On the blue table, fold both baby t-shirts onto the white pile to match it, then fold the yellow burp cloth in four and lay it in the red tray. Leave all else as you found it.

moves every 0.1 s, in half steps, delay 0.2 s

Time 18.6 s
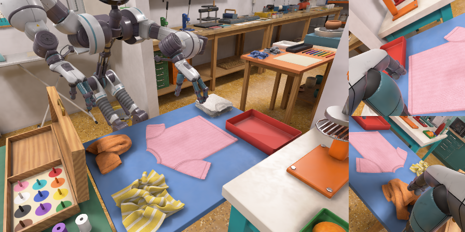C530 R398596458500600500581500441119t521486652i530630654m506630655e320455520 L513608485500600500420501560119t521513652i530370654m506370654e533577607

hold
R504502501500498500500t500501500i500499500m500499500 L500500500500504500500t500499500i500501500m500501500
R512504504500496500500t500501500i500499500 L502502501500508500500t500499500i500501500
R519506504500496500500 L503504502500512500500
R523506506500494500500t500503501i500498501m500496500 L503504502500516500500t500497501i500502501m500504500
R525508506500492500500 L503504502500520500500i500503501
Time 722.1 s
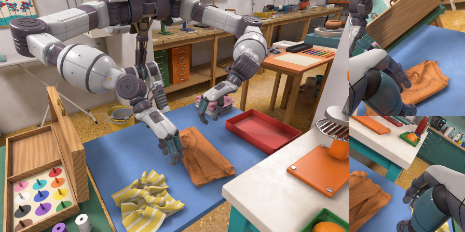C530 R493617392512599495561489421040t522528654i530588655m506588655e369530459 L534617450489599493590513542035t521470653i530414655m506414655e600551567

R536510494501508506500 L504498508500502500500
R539514493501510506500 L505498511501504498500
R543518491501512508500e559502483 L501496516501504498500e507488507
R543522491500512510500m500499500 L498494520501504498500t500501500i500499500
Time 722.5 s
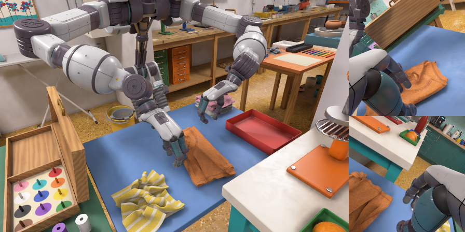C530 R498619391509599495558491419039t522528654i530588655m506588655e374531457 L534617451489599493590513542036t521470653i530414655m506413655e600550568

R541522490500514510500t500501500 L495494524501504498500
R537528492500514510500 L493498527501504498500
R534530490500514510500 L490498527501504498500
R529532491499512509500 L489498529501504498500
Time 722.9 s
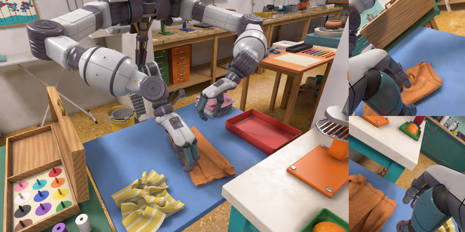C530 R506623389503600496551495414039t522528654i530588655m506588654e388533453 L534616455490599494591511539037t521470653i530413655m506413655e602548569

R522534493499508504500 L487500532501508498500
R516532494 L484500533502510497500e507490507
R513532495e526512498 L481498533502512497500e505488506
R508532496 L481498533502510497500e505490506
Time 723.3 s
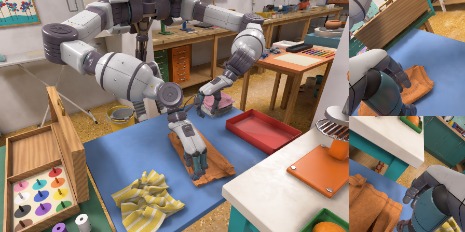C530 R513630387497600496544498410038t522529654i530588655m506587654e399536452 L532616462492599494593510536037t521471653i530413655m506413655e604548573

R507528497 L484500530501508498500
R504524498 L485500524501506498500
L492500514501504498500
L497500505
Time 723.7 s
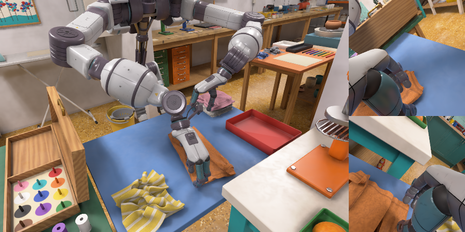C530 R515637386496600496544498410038t522529654i530588655m506587654e403539452 L528616469494600496595507529037t521471653i530413655m506413655e605546574

R500500500
hold
Ri500499500
R499502502
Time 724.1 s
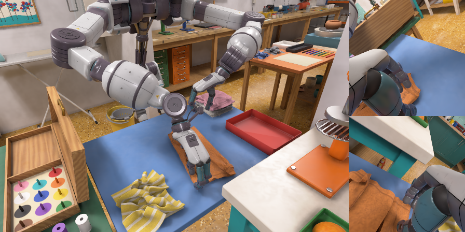C530 R515638386497600496544498410038t522529654i530588655m506587654e404540452 L527616471494600496596506527037t521471653i530413655m506413655e605546575

R498504503
R497506505
R497504505
R498504503
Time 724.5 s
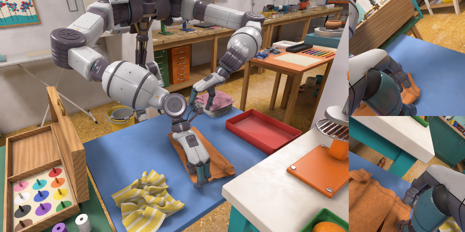C530 R515639387497600496544498410037t522529654i530587655m506587654e404540452 L527616471494600496596507527037t521471653i530413655m506413655e605546575

hold
hold
Rt499499500
hold
R498506499
hold
Rt500498499
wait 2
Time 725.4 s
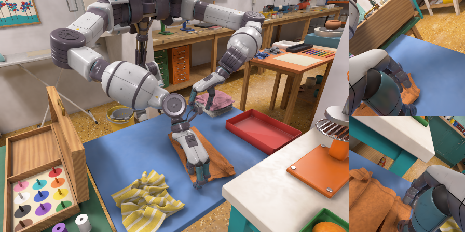C530 R514639387497600496544498410036t521530653i530587655m506587654e403541452 L527616471494600496596507527037t521471653i530413655m506413655e605546575

hold
Rt500498501i500499500
Rt500503500i500496499m500498499
Rt500508499i500493498m500496499
Rt500510498i500492498m500496499
R500504500t500507499i500496499
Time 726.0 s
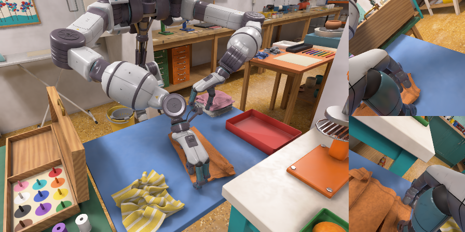C530 R514639387497600496544498410035t522530652i530584654m506586654e403541452 L527616471494600496596506527037t521471653i530413655m506413655e605546575

Rt500501500i500499500
Rt500501500i500499500m500498500
R498504503
R497506505t501506500i500496500m500497500
R497504505t502512497i500491498m500495499
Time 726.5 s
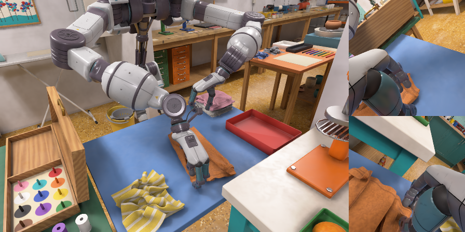C530 R514639387497600496544498410023t521537651i530579653m506583653e403541452 L527616471494600496596506527037t521471653i530413655m506413655e605546575

R498504506t502518495i500488497m500493498
R498506506t502518494i499488496m500492498
R499504504t501513496i499491497m501494498
R498502506t501509497i500492498m500496499
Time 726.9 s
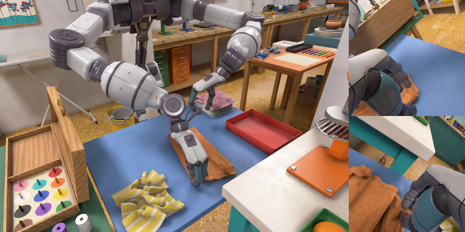C530 R514640388497600496544498410005t523548649i530571651m506577653e402541452 L527616471494600496596507527037t521471653i530413655m506413655e605546575

R498504506t501512496i500489497m500496500
R497506505
R497506505t502514495i499486496m500495500
R497506508
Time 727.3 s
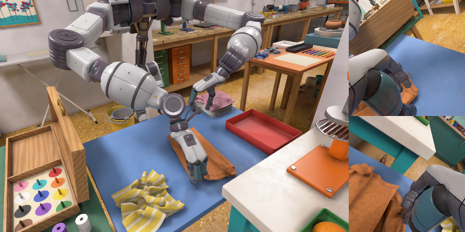C530 R513640389497600496544497410000t523551649i530570652m506571651e401541452 L527616471494600496596507527037t521471653i530413655m506413655e605546575

R497508508t502518493i500484494m501495498
R495508507500500503500t502518493i500484494
R495508507t503522491i500481492m500495498
R495506507t503523490i499480492m500495499
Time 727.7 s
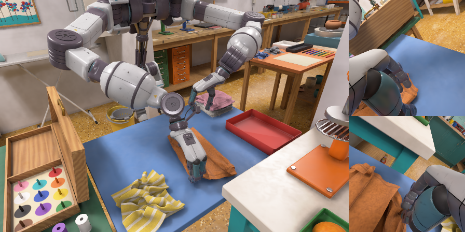C530 R513640390497600496544497410000t522551649i529570653m506567651e400541452 L527616471494600496596507527037t521471653i530413655m506413655e605546575

R495506507t503524490i499479492
R495508507t503524489i498478491m500496498
R495508507t503525489i498478491m500495498
R497506505t503526488i499477490
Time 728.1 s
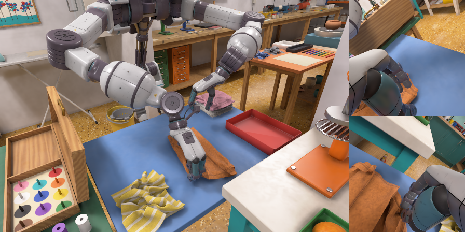C530 R512639392497600495544497410000t523552650i530570654m506565651e400541452 L527616471494600496596507527037t521471653i530413655m506413655e605546575

hold
Rm501494498
hold
hold
R498498499t505527488
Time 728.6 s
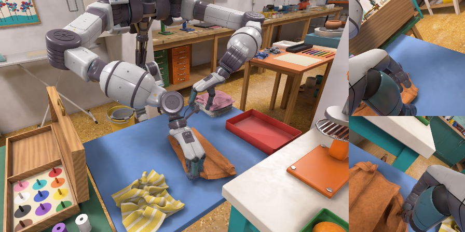C530 R512639392496600495544498410000t520552650i525569654m506564651e399541452 L527616471494600496596506527037t521471653i530413655m506413655e605546575

R495494497
R492490494i503476490
R490486493
R489482492501500498500t504528487m501493497
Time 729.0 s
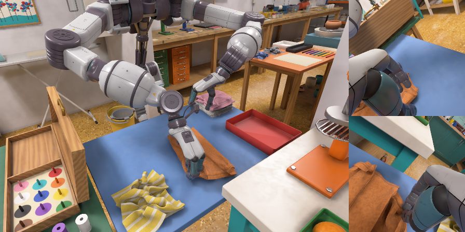C530 R511638392496600496544498410000t520552651i526569654m506564652e399541452 L527616471494600496596507527037t521471653i530413655m506413655e605546575

R484484491503500495500i494480491
R483486490503500495500i493484492
R481490489503502495500i494482492m500492496
R483492490502502497500t505525488i496480490
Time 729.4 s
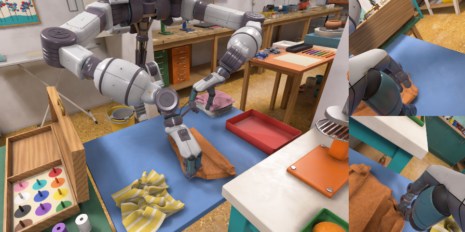C530 R508635390498600497544498410000t521555650i533564653m506564652e395539453 L527616471494600496596507527037t521471653i530413655m506413655e605546575

R489494492502500497500
R495498497i500478489
hold
hold
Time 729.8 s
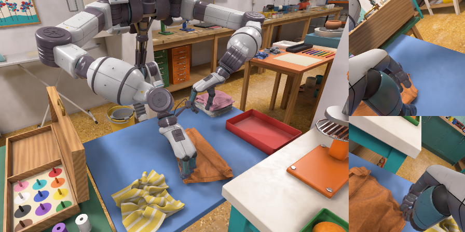C530 R506633388501600499543499410000t520555650i531565654m505565653e391539453 L527616471494600496596506527037t521471653i530413655m506413655e605546575

R500500500
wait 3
R500494500498502503500
R502488501497502505500
R504482501495502507500e511484495
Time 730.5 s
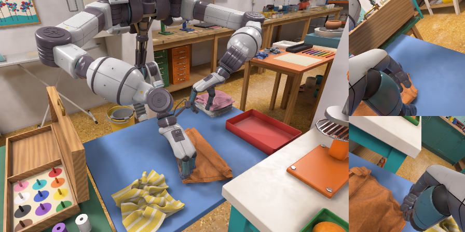C530 R505633389501600499543499410000t519555650i529566654m505565653e391539453 L527616471494600496596506527037t521471653i530413655m506413655e605546575

R506482502493502510500
R509482501492504511500
R508486503492504511500
R512488504492504511500
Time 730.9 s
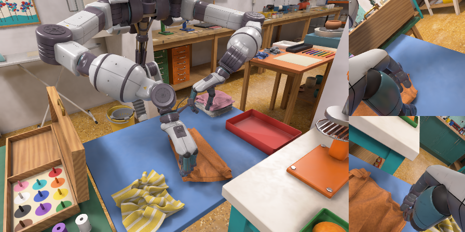C530 R506630389496600495542497409000t519555650i529566654m505565653e393536452 L527616471494600497596506527037t521471653i530413655m506413655e605546575

R515492506491504513500
R523496509491504516500
R528498512491502516500
R531498512490502515500
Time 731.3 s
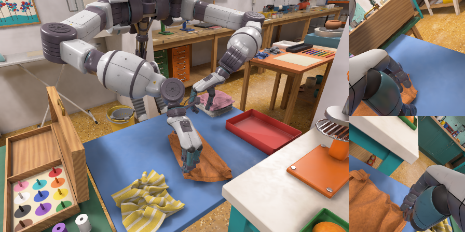C530 R508627389488599489539495408000t519555650i529566654m505565653e398535451 L527616471494600496596506527037t521471653i530413655m506413655e605546575

R527500510490504515500
R523504509491504513500e550498499
R521508508493504510500e544498500
R521510508494504508500
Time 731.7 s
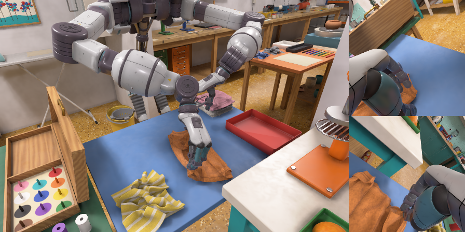C530 R513627391477596483538492408000t519555650i529566654m505565653e408535451 L527616471494600497596506527037t521471653i530413655m506413655e605546575

R519514508495504511500
R515514506495502511500
R514514505494502508500
R510514502495502507500
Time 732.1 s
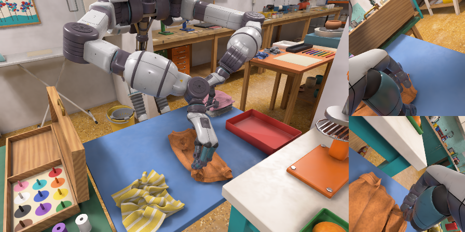C530 R517629393470593479536491407000t519555650i529566654m505566653e417536451 L527616471494600497596506527037t521471653i530413655m506413655e605546575

R510512502
R506508502499500502500
hold
hold
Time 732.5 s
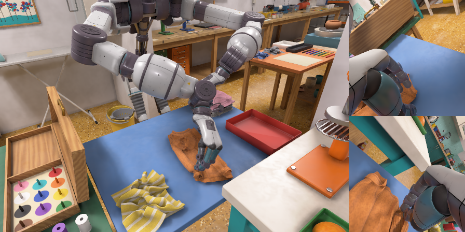C530 R520631393465591477535490407000t519555650i529566654m505566653e423538451 L527616471494600496596506527037t521471653i530413655m506413655e605546575

hold
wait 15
R496500499502500497500
R490498498507500490500
R483500493509500484500
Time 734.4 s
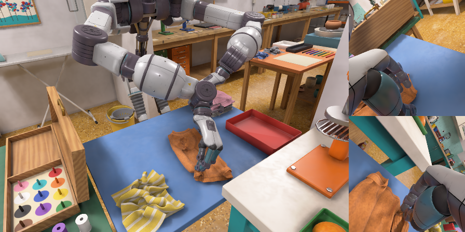C530 R520632393465591476536490407000t519555650i529566654m505566653e423538451 L527616471494600496596506527037t521471653i530413655m506413655e605546575

R479500492510500483500
R476502493512500479500e447498499
R479502492512500476500e444498500
R477508494511500478500
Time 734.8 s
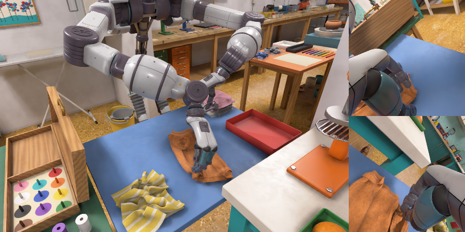C530 R517632392476595483535492407000t519555650i529566654m505566653e416539451 L527616471494600496596507527037t521471653i530413655m506413655e605546575

R476514495510500483500
R479512495510500483500
R482514497509500484500
R485516497506500487500
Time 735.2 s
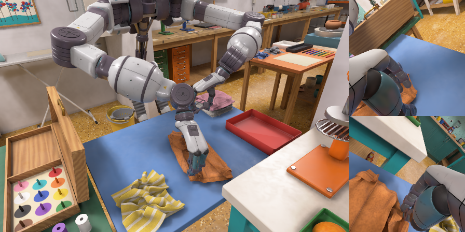C530 R513634391490599490534494406000t519555650i529566654m505566653e405539451 L527616471494600496596507527037t521471653i530413655m506413655e605546575

R490512498505500489500
R494508498
hold
hold
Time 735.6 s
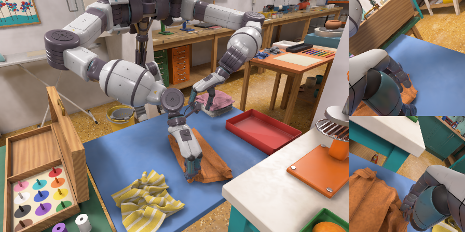C530 R510637391498600495533496406000t519555650i529566654m505565653e398541452 L527616471494600496596507527037t521471653i530413655m506413655e605546575

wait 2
R500500497t506524489i500479490m501491496
R499500494t505515495i500486494m501495498
R500500493t503499501i501499499m501502501
R501500491t503491503i500504500m501504501
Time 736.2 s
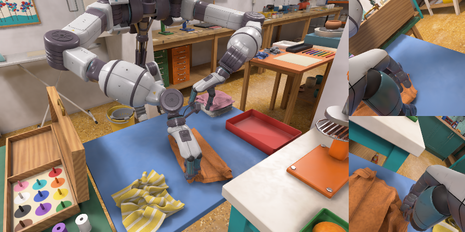C530 R510637391498600495533496406000t519555650i529566654m505565653e398542453 L527616471494600496596506527037t521471653i530413655m506413655e605546575

R501500491t503486503i500508500m500508501
R500500493t503490503i500504501m500504501
R502500494t501493501i500505500m500505500
R502500494t500498500i500502500m500502500
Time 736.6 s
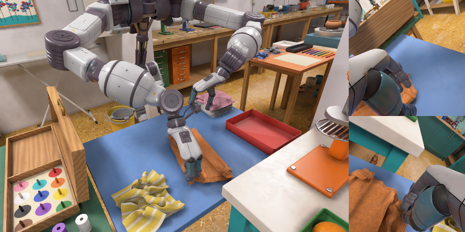C530 R510637389499600495533496406001t521548652i530569654m506570654e398542452 L527616471494600496596506527037t521471653i530413655m506413655e605546575

R502500494t500496500i500505500m500505500
R500500493t500499500i500501500m500501500
R501500491500500497500t500496500i500504500m500504500
R501500491t500499500i500501500m500501500
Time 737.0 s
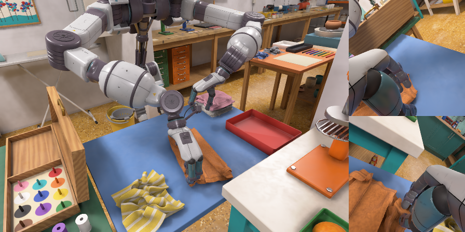C530 R511637388498600495533496406013t522541653i530575654m506575654e399542452 L527616471494600496596506527037t521471653i530413655m506413655e605546575

R502500494500500500500t500496500i500505500m500504500
R505498493t500499500i500501500m500501500
R503500492t500495500i500504500m500504500e508492499
R503500492t500499500i500501500m500501500
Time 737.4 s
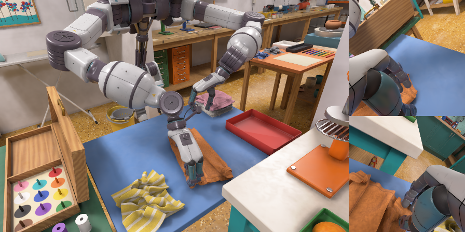C530 R511637386499600495533496406019t522538653i530578654m506578654e400542452 L527616471494600496596506527037t521471653i530413655m506413655e605546575

R502498494t500496500i500504500m500504500
R502500494t500494500i500507500m500507500
Rt500491500i500509500m500509500
Ri500506500m500506500
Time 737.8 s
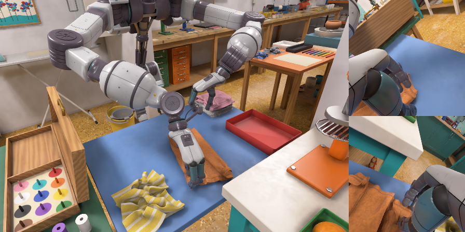C530 R512637385499600495533496406025t521535653i530581654m506581654e401541452 L527616471494600496596507527037t521471653i530413655m506413655e605546575

hold
Rt500499500
hold
R500498500
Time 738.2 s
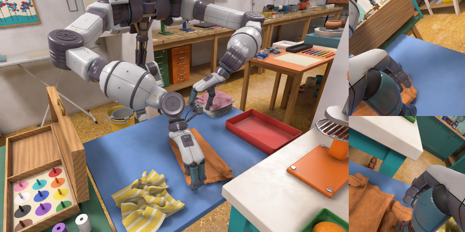C530 R512637384499600495533496406041t521527653i530589654m506589654e401541452 L527616471494600496596506527037t521471653i530413655m506413655e605546575

R501488498
R502476497t500501500i500499500m500499500
R501468496
R497466498500498500500
R493466500501496498500
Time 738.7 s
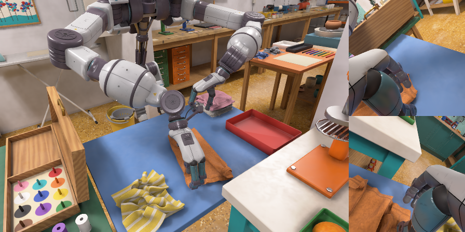C530 R512634384499600495533496406041t521527653i530589654m506589654e401540452 L527616471494600496596506527037t521471653i530413655m506413655e605546575

R484466501502494494500
R474464506503492492500e451478504
R462462512502490490500e435476508
R451464521502488490500e422478513
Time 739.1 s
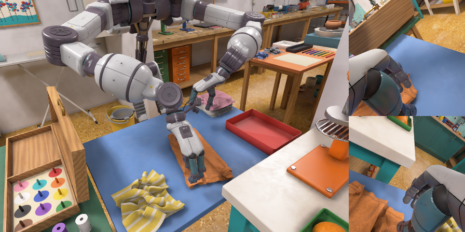C530 R511627384501600496536495407040t521527653i530588654m506588654e397537452 L527616471494600496596507527037t521471653i530413655m506413655e605546575

R441468525504488491500
R440476529504488491500
R444482531504488491500
R449492535505488493500
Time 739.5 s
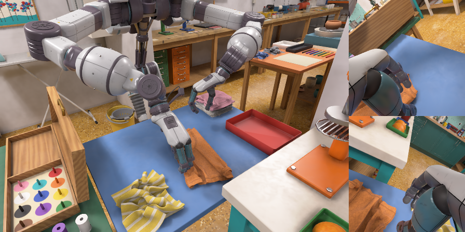C530 R501619388508600497543494410040t521527653i530588654m506588654e381533455 L527616471494600496596507527037t521471653i530413655m506413655e605546575

R453496535504490498500
R456498535503490500500e448486522
R457498536503490500500e453486521
R459498537504490498500e451490524
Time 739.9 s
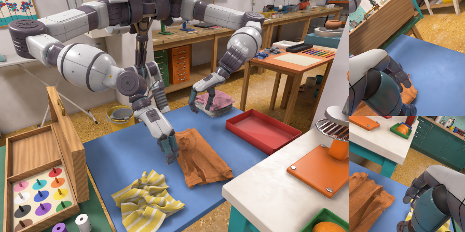C530 R490617395513599500550494414040t521527653i530588654m506588654e366532460 L527616471494600496596507527037t521471653i530413655m506413655e605546575

R461500538503490500500e454494524
R462498537503492500500e457492523
R465500536503492500500
R470498532501492498500
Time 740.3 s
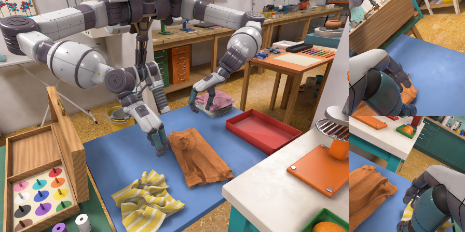C530 R481616403513599502556494417040t521527653i530588654m506588654e356529465 L527616471494600496596507527037t521471653i530413655m506413655e605546575

R474500530503492500500
R478500528503494500500
R482500522
R491502513500498500500
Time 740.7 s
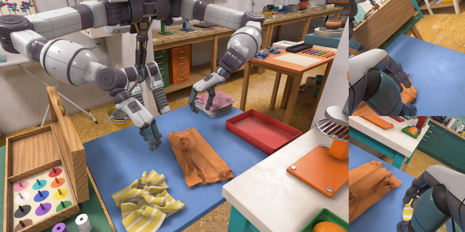C530 R474616410514599504561495421040t521527653i530588654m506588654e347528470 L527616471494600496596507527037t521471653i530413655m506413655e605546575

hold
hold
R500500500
Lt500501500i500499500m500499500
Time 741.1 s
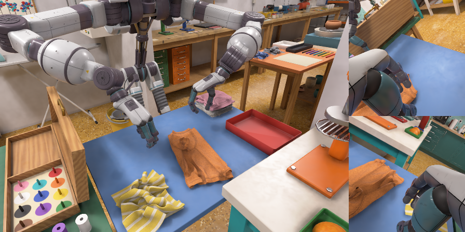C530 R472616413514599504562495422040t521527653i530588654m506588654e344528472 L527616471494600496596507527037t521471653i530413655m506413655e605546575

L498500496
L496502492500502500500
L494502488500504500500t500503500i500498500m500498500
L493502485500504500500t500501500i500499500m500499500
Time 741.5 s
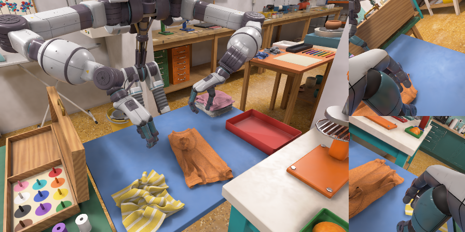C530 R472616413514599504562495422040t521527653i530588654m506588654e344528472 L527616470494600496596506527038t521471653i530413655m506413655e605546574

L493502483500504500500t500504500i499497500m500497500
L491504481t500501500i499499500m500499500
L491504481502504501500t500504500i500496500m500496500
L491504481502504501500t500501500i500499500m500499500
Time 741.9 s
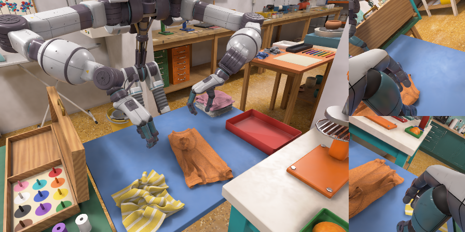C530 R472616413514599504562495422040t521527653i530588654m506588654e345528472 L526616468494600497597506525041t521473653i530411655m505411655e603547571

L488504479500506500500t500504500i500496500m500496500
L489506478500506500500t500501500i500499500m500499500
L490506476500506500500t501504500i500496500m500496500
L490506476500504500500t501501500i500499500m500499500e481500472
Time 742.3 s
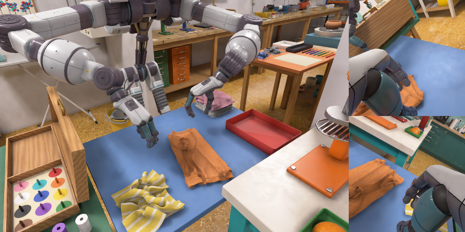C530 R472616413514599504562495422040t521527653i530588654m506588654e345528472 L523617463493600498597507521047t521476653i530408655m505408655e600549566

L488506475500506500500t500504500i500496500m500496500e481498472
L488506475500506500500t500501500i500499500m500499500
L488510475500506500500t500504500i500496500m500496500
L488506472500506500500t500501500i500499500m501500500
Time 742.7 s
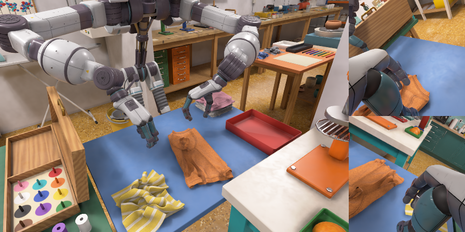C530 R472616413514599504562495422040t521527653i530588654m506588654e345528472 L521618458493600498598507517053t521479653i530405655m505405655e595549560

L488506472500506500500t500504500i500496500m500496500
L488506469500504500500t500501500i500499500m500499500
L487508466500504500500t500504500i500496500m500496500
L487508466500506500500t500501500i500499500m500499500
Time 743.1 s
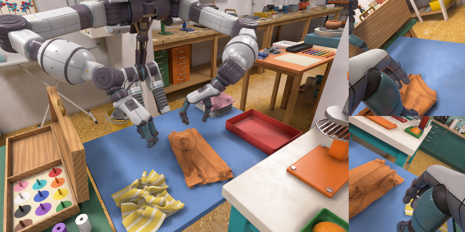C530 R472616413514599504562495422040t521527653i530588654m506588654e344528472 L518620452493600499599508512059t521481653i530402655m506402655e590551554

L485508465499506502500t500505500i500496500m500496500
L485508465499504502500t500501500i500499500m500499500e465502466
L485510465499504502500t500505500i500496500m500496500e464500465
L487508466500506500500t500501500i500499500m500499500
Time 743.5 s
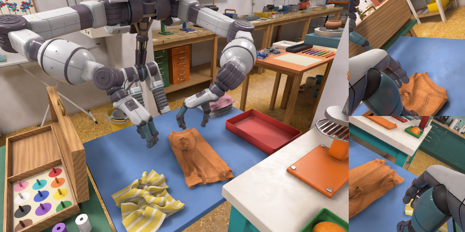C530 R472616413514599504562495422040t521527653i530588654m506588654e344528472 L516621445491600499599509508065t521484653i530399655m506399655e583553547

L488510469500506500500t500505500i500496500m500496500
L489508470499504502500t500501500i500499500m500499500
L492510477499504502500t500505500i500496500m500496500
L492512480500504500500t500502500i500499500m500499500
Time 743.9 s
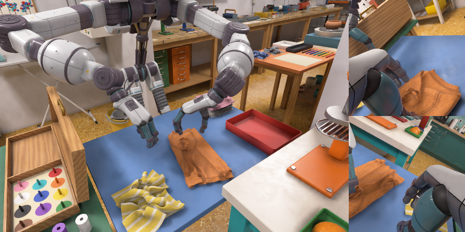C530 R472616413514599504562495422040t521527653i530588654m506588654e344528472 L513623438490600500599510505071t521488653i530396655m506396655e575554540

L494512484500504500500t500505500i500496500m500495500
L494510488500504500500t500501500i500498500m500498500
L497510493498504499500t501504500i500495500m500495500
L498512496t501504500
